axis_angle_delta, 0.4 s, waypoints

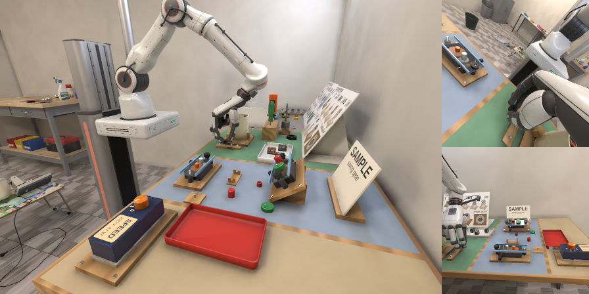R 505 20 65, 0 0 -100, -98 -21 0, 15, tips 22 48 177, 34 83 178, 9 86 177, -14 60 83, -31 59 75. Base. Camera 775 -805 340, -31 89 -34, 95 32 -3

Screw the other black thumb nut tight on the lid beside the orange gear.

position: -0.3 -5.9 3.8; rotation: -0.01 0.01 1.00 20.7; gripper: 0.0; thumb: 0.0 0.7 -0.2; index: -0.1 -0.4 -0.1; middle: 0.0 -0.3 -0.1; ring: 0.0 0.1 -0.3; little: 0.0 0.1 -0.2
base: 0.0 0.0 0.0
